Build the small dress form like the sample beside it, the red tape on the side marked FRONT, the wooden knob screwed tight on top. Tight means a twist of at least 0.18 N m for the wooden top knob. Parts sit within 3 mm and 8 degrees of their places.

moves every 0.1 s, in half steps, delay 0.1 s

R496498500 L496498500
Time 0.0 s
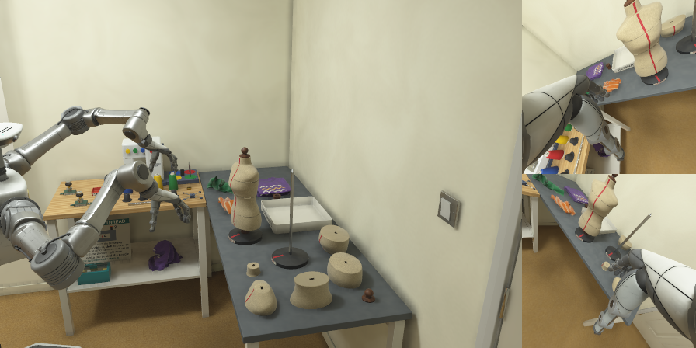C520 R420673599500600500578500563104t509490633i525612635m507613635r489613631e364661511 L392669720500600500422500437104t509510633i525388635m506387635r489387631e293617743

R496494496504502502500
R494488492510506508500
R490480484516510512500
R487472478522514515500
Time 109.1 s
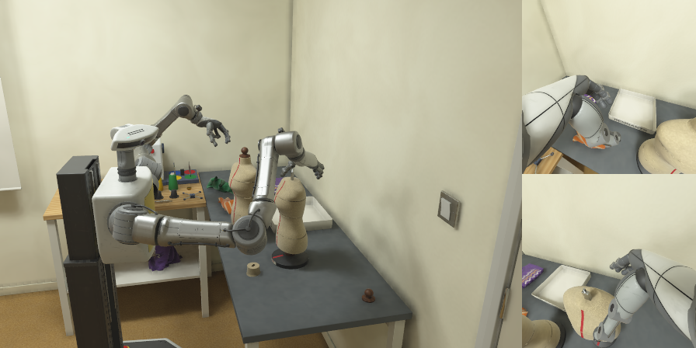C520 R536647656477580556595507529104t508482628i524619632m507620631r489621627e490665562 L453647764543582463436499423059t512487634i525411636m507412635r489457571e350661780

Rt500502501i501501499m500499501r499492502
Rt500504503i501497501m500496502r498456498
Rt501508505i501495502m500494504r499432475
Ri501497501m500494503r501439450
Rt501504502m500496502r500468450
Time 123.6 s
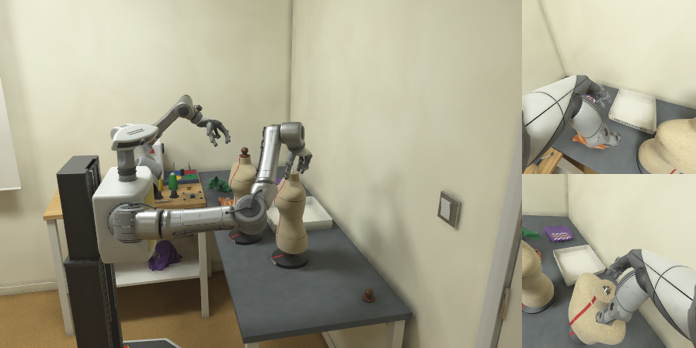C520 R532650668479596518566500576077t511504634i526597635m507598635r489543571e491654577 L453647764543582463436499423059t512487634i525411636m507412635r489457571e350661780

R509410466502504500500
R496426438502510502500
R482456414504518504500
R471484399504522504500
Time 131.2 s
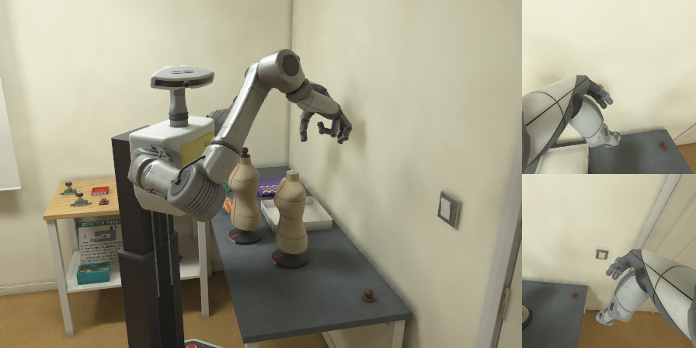C520 R539579536503592538600500491077t511504634i526597635m507598635r489543571e463598482 L561598699520583448407499462058t513487634i525412636m507412635r489457571e478608766

L518574428508478510500t500497500i500501500m500501500e542442489
L520578423508476510500t500492499i500504499m500503499r500499499e558426481
L520580423506474510500t500500501i500501500m500501500r500500501e571416470
L520582423506474510500t500495500i500504500m500504500r500500499
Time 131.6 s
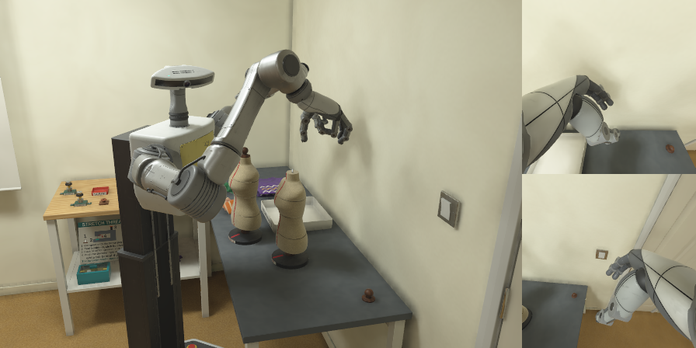C520 R540579536503592538600500491077t511504634i526597635m507598635r489543571e463598482 L566614684522587456415495447047t514480633i525417635m507417635r489456570e485597763

L520580423506474512500t499503500i500499500m500499500r500500501
L520580423504474512500m500499500
L520580421502474512500
L520580423502474512500
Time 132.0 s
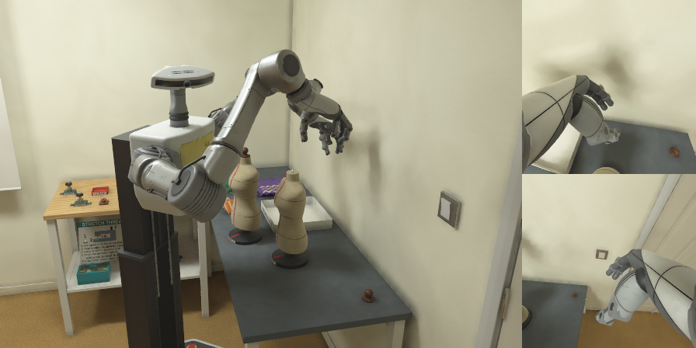C520 R540579536503592538600500491077t511504634i526597635m507598635r489543571e463598482 L571632669522590463427490432049t513482634i525416635m507417635r489456571e504577752

L518580426502474514500
L518582426502474512500e607460367
L520582425500474512500e599478363
L520582425500472512500e593504370
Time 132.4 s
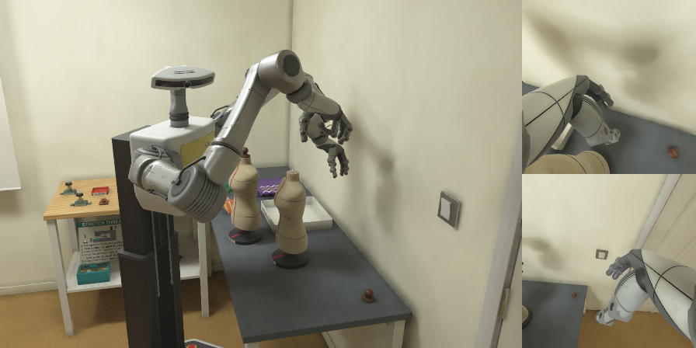C520 R540579536503592538600500491077t511504634i526597635m507598635r489543571e463598482 L575650654520593469442486420050t513482634i525416635m507417635r489456571e526564727

L520582427498472514500e583526378
L520584429498474514500e573540384
L520584429496474512500e563550390
L518586430496472512500e555558397
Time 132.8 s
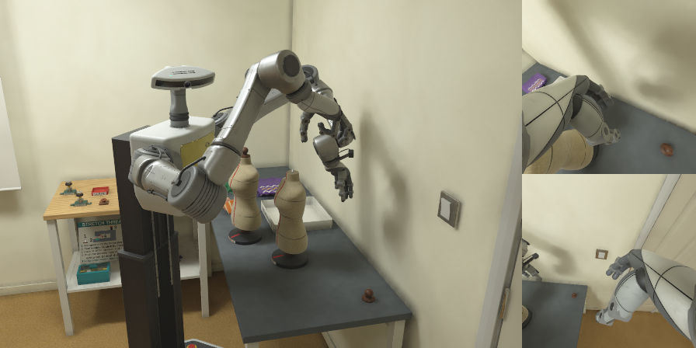C520 R540579536503592538600500491077t511504634i526597635m507598635r489543571e463598482 L580667638516595472461480410050t513482634i525416635m507417635r489456571e543568702

L518586432496472512500
L520584431494472512500
L520586433492472512500
L520586435492472512500
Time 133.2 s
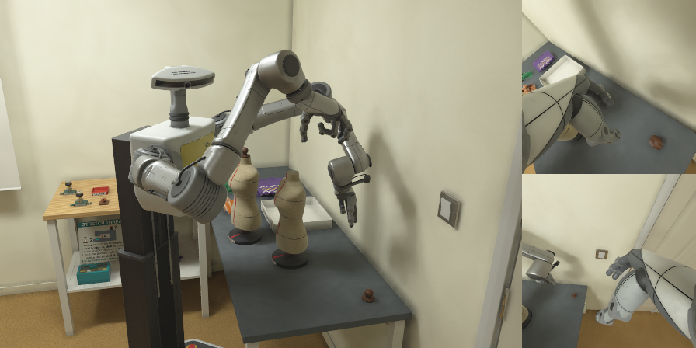C520 R539579535503592538600500491077t511504634i526597635m507598635r489543571e463598482 L584686624513595473482475405050t513482634i525416635m507417635r489456571e553581681

L518586436492472512500
L518588436490472510500
L518588436490472510500
L518586440490470510500
